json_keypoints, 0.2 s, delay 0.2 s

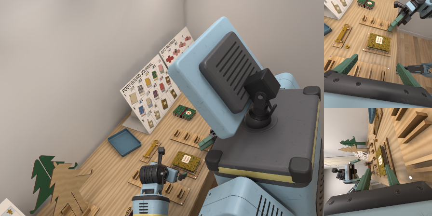R 320 -246 66, 55 79 -29, 1 -35 -94, 40. L 366 -15 130, 0 -70 -71, -100 0 1, 110. Base. Camera 21 598 1056, 40 -66 -64, -89 -46 -7
{"right": {"points": [254.3, -340.1, 100.1, 319.6, -235.3, 93.7, 320.4, -256.3, 37.7]}, "left": {"points": [366.8, 69.3, 216.2, 301.4, -14.7, 130.8, 431.4, -14.5, 130.0]}, "base": [0.0, 0.0, 0.000]}

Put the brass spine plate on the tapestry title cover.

{"right": {"points": [326.0, -338.5, 134.6, 350.7, -222.4, 99.9, 365.2, -255.1, 52.0]}, "left": {"points": [366.9, 69.4, 216.1, 301.5, -14.6, 130.8, 431.5, -14.4, 129.9]}, "base": [0.1, -0.1, 0.000]}
